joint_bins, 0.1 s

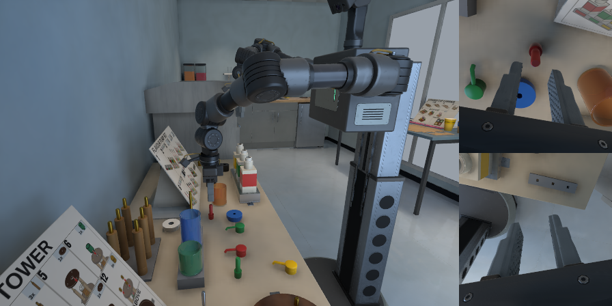R joints 125 45 -121 123 -72 17 134, 449 -314 302, 1 0 -100, 50 -86 0, 30. L joints 92 16 -121 76 -61 9 -25, 591 193 92, 0 0 -100, 6 -100 0, 30. Torso joints 802. Base. Camera 552 981 486, -4 -96 -29, -100 4 -1

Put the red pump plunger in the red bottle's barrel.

128 128 128 128 128 128 128 70 123 126 127 122 131 127 125 70 128 128 128 128
